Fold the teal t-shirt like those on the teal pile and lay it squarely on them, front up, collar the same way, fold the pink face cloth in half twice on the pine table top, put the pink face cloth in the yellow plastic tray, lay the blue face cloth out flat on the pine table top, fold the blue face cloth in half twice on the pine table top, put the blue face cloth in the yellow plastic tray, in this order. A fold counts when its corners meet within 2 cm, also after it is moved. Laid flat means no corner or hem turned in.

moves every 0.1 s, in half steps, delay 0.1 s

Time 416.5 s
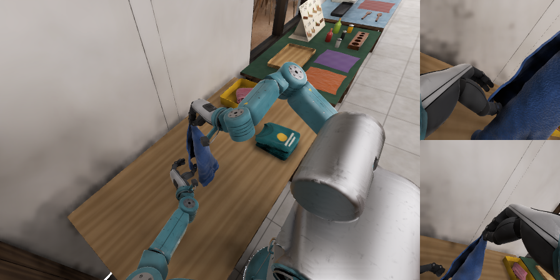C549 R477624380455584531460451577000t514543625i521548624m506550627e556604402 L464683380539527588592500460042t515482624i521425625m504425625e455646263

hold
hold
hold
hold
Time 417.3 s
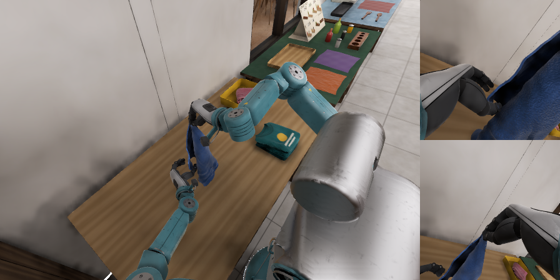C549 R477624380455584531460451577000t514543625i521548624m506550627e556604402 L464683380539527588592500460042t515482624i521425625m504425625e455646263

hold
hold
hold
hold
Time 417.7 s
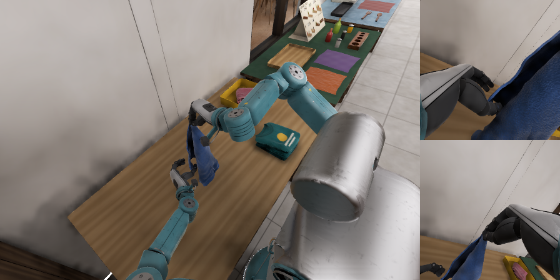C549 R477624380455584531460451577000t514543624i521548624m506550627e556604402 L464683380539527588592500460042t515482624i521425625m504425625e455646263

Lt500496500i500503500m500503500
Lt500495500i500504500m500504500
Li500504500m500504500
Lt500496500i500504500m500504500
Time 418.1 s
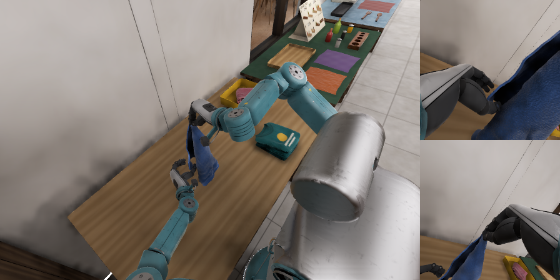C549 R477624380455584531460451577000t514543625i521548624m506550627e556604402 L464683380539527588592500460036t515478624i521428625m504428625e455646263

Lt500497500i500504500m500504500
Lt500497500i500504500m500504500
Lt500497500i500504500m500504500
Lt500497500i500504500m500504500
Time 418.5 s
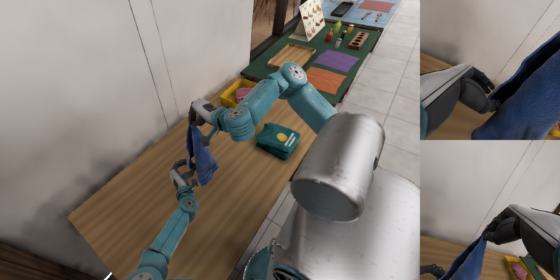C549 R477624380455584531460451577000t514543624i521548624m506550627e556604402 L464683380539527588592500460028t515475624i521432625m504433625e455646263

Lt500497500i500504500m500504500
Lt500496500i500504500m500504500
Li500504500m500504500
Lt500496500i500504500m500504500
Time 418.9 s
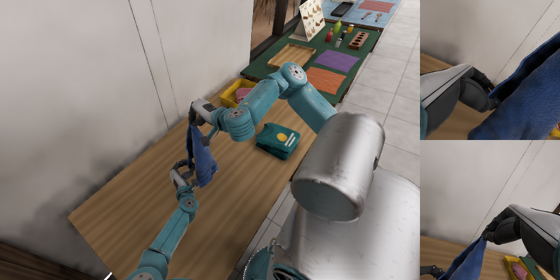C549 R477624380455584531460451577000t514543624i521548624m506550627e556604402 L464683380539527588592500460019t515471624i521437625m504437625e455646263

Lt500496500i500504500m500505500
Li500504500m500505500
Lt500496500i500504500m500505500
Lt500496500i500505500m500505500
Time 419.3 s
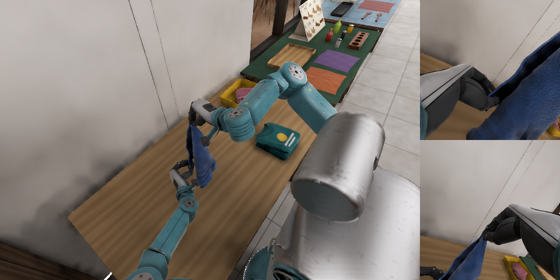C549 R477624380455584531460451577000t514543625i521548624m506550627e556604402 L464683380539527588592500460010t515467624i521442625m504443625e455646263

Lt500496500i500505500m500505500
Lt500496500i500505500m500505500
Lt500496500i500505500m500505500
Lt500495500i500506499m500505500
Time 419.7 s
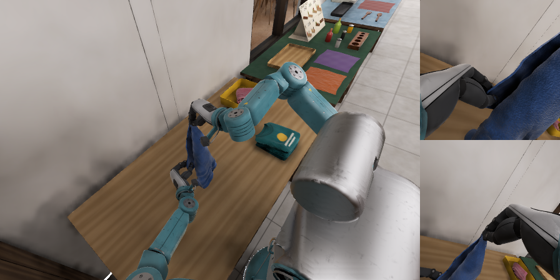C549 R477624380455584531460451577000t514543624i521548624m506550627e556604402 L464683380539527588592500460001t515463625i521447626m504449626e455646263

Lt500494499i500506498
Lt500495499m500503499
Lt501483494i498512495m501506496
Lt502473489i497518492m501510494
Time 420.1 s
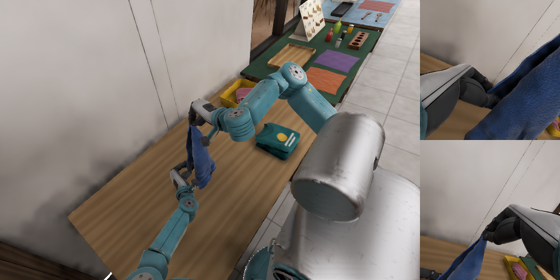C549 R477624380455584531460451577000t514543625i521548624m506550627e556604402 L464683380539527588592500460000t515464625i522449626m504450627e455646263

Lt503468485i497522490m501512493
hold
hold
L498500501
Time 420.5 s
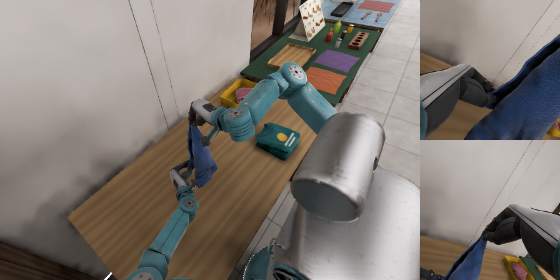C549 R477624380455584531460451577000t514543624i521548624m506550627e556604402 L464683380539527588592500460000t515462625i522451625m504451626e455646263

L498498501
hold
hold
hold
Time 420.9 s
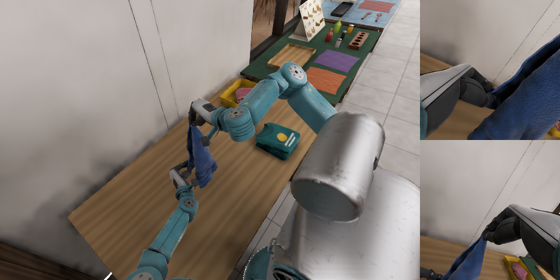C549 R477624380455584531460451577000t514543625i521548624m506550627e556604402 L464683380539527588592500460000t515462625i522451625m504451626e455646263

hold
L497498500
hold
hold
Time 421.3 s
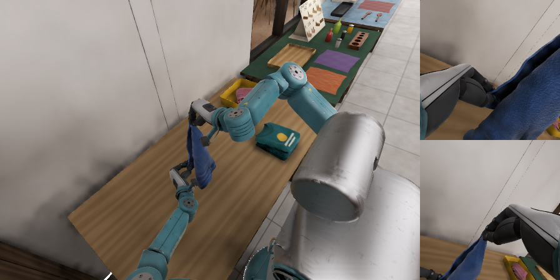C549 R477624380455584531460451577000t514543624i521548624m506550627e556604402 L464683380539527588592500460000t515462625i522451625m504451626e455646263

hold
hold
hold
hold
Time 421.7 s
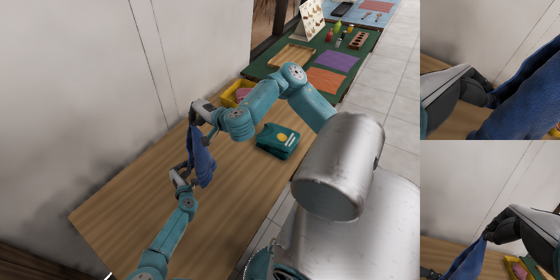C549 R477624380455584531460451577000t514543625i521548624m506550627e556604402 L464683380539527588592500460000t515462625i522451625m504451626e455646263

hold
hold
hold
hold
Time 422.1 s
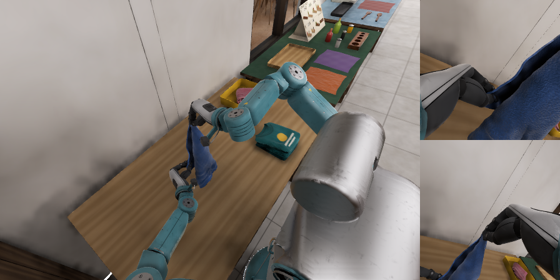C549 R477624380455584531460451577000t514543624i521548624m506550627e556604402 L464683380539527588592500460000t515462625i522451625m504451626e455646263

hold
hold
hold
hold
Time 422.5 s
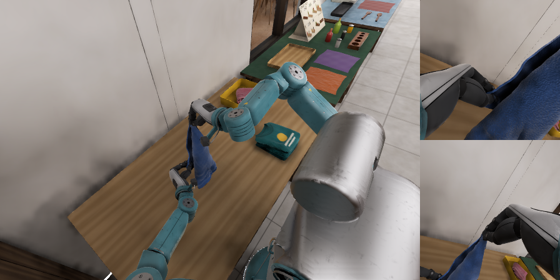C549 R477624380455584531460451577000t514543625i521548624m506550627e556604402 L464683380539527588592500460000t515462625i522451625m504451626e455646263

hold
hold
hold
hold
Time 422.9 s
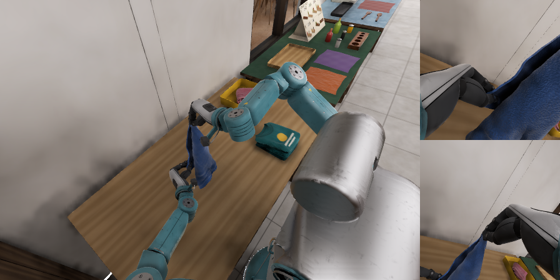C549 R477624380455584531460451577000t514543625i521548624m506550627e556604402 L464683380539527588592500460000t515462625i522451625m504451626e455646263

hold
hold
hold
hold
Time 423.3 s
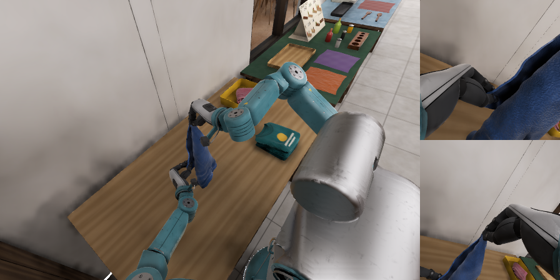C549 R477624380455584531460451577000t514543625i521548624m506550627e556604402 L464683380539527588592500460000t515462625i522451625m504451626e455646263

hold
R502504509497492502500 L494498495500506507500
R502506519492486503500 L486494488500510513500
R501510524491484502500 L482492486499512516500
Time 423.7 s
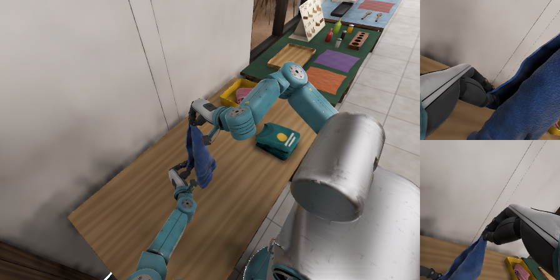C549 R477624381453584527458451577000t514543624i521548624m506550627e557605403 L463683379540529587590503457000t515462625i522451625m504451626e455646262

R499512523491482502500 L482490489500512517500
R498512524492482503500 L480490487499510518500
R499512526494484502500 L480486487499508518500
R497514527496484501500 L480484487499508518500
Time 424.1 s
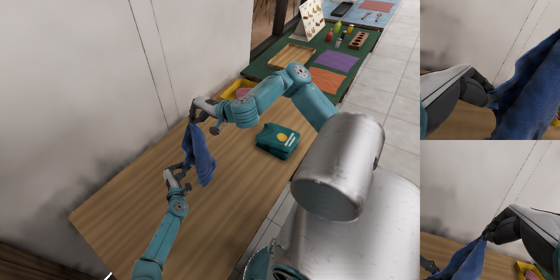C549 R477627386449584516449455573000t514543624i521548624m506550627e563610412 L459681376543535583586514450000t515462625i522451625m504451626e454645258

R496514525497484502500 L480482490496508518500
R498516524497484502500 L480482490496508518500
R499516526497484502500 L480480490496506518500
R497516527500484503500e533518521 L479480488495504516500
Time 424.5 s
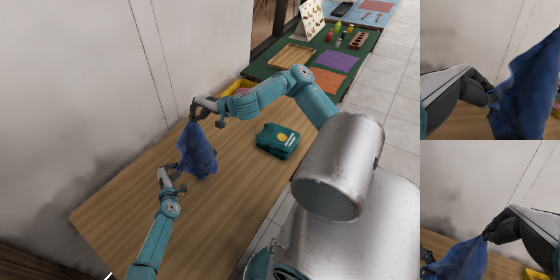C549 R476630391447584508441456568000t514543624i521548624m506550627e570615418 L455677373542542580580524445000t515462625i522451625m504451626e454642254

R495518526501486502500 L479480488492504516500
R495520526501486502500 L479478488492504516500
R493522528503486500500 L477476489493504518500
R494520529503486500500 L477474492492502519500
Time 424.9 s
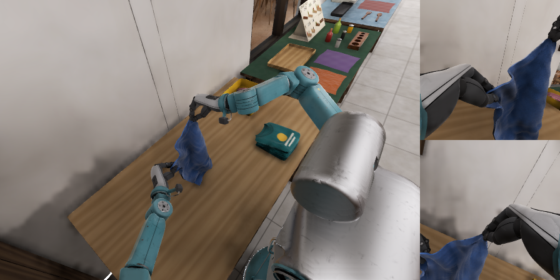C549 R475634397445583503435455561000t514543624i521548624m506550627e576620422 L450673371539551577575531441000t515462625i522451625m504451626e454636252

R494522529503486500500 L478472494488500521500
R493524530504488502500 L478466494488500524500
R493526530504488502500 L475464493487498527500
R491526529504488502500 L475462493487498527500
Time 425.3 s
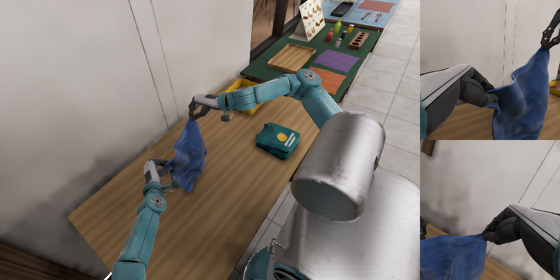C549 R474639403444583500429453553000t514543624i521548624m506550627e580625425 L445667369530563572569538438000t515462625i522451625m504451626e456624253

R491528532504488502500 L475458493487496530500
R489530533506486501500 L474458495485494531500
R489532533506488501500 L475456496485494531500
R489532533506488501500 L473454497485492531500
